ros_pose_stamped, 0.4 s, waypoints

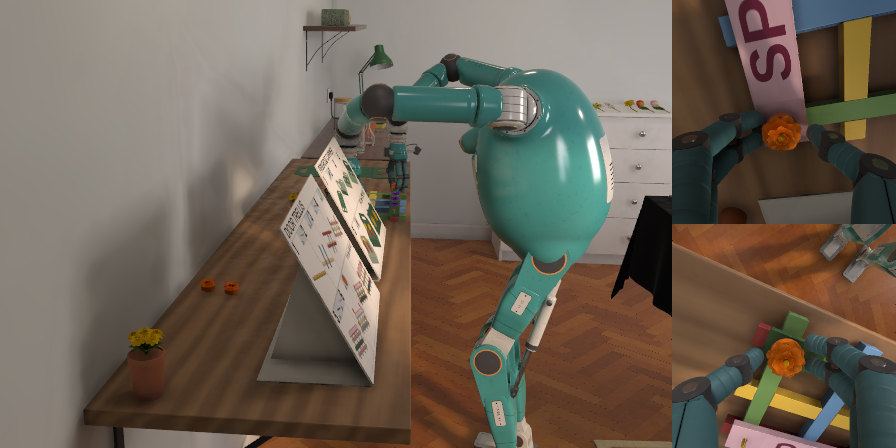R 437 -162 41, 0 0 -100, -66 76 0, 37, tips 0 -28 146, 12 27 146, -12 26 146. L 508 143 40, 3 2 -100, -100 -4 -3, 40, tips 0 30 146, 12 -28 147, -12 -27 146. Base. Camera -226 2183 582, 34 -90 -27, -94 -35 1
right_pose: {position: {x: 0.4374, y: -0.1618, z: 0.0412}, orientation: {x: -0.350, y: 0.937, z: 0.000, w: 0.000}}
right_gripper: {position: 0.0371}
right_thumb: {thumb_x: 0.0000, thumb_y: -0.0276, thumb_z: 0.1456}
right_index: {index_x: 0.0115, index_y: 0.0268, index_z: 0.1465}
right_middle: {middle_x: -0.0115, middle_y: 0.0265, middle_z: 0.1464}
left_pose: {position: {x: 0.5080, y: 0.1425, z: 0.0399}, orientation: {x: -0.721, y: 0.693, z: -0.003, w: 0.015}}
left_gripper: {position: 0.0399}
left_thumb: {thumb_x: 0.0000, thumb_y: 0.0298, thumb_z: 0.1456}
left_index: {index_x: 0.0115, index_y: -0.0275, index_z: 0.1467}
left_middle: {middle_x: -0.0115, middle_y: -0.0269, middle_z: 0.1462}
base: {forward: 0.0000, left: 0.0000, turn_left: 0.000}

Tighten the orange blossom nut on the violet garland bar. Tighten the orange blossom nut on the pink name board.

right_pose: {position: {x: 0.4369, y: -0.1618, z: 0.0431}, orientation: {x: -0.712, y: 0.702, z: 0.000, w: 0.000}}
right_gripper: {position: 0.0374}
right_thumb: {thumb_x: 0.0000, thumb_y: -0.0278, thumb_z: 0.1460}
right_index: {index_x: 0.0115, index_y: 0.0267, index_z: 0.1466}
right_middle: {middle_x: -0.0115, middle_y: 0.0268, middle_z: 0.1466}
left_pose: {position: {x: 0.5088, y: 0.1432, z: 0.0431}, orientation: {x: -0.944, y: 0.329, z: -0.005, w: 0.000}}
left_gripper: {position: 0.0381}
left_thumb: {thumb_x: 0.0000, thumb_y: 0.0278, thumb_z: 0.1456}
left_index: {index_x: 0.0115, index_y: -0.0273, index_z: 0.1470}
left_middle: {middle_x: -0.0115, middle_y: -0.0267, middle_z: 0.1470}
base: {forward: 0.0001, left: 0.0003, turn_left: 0.000}
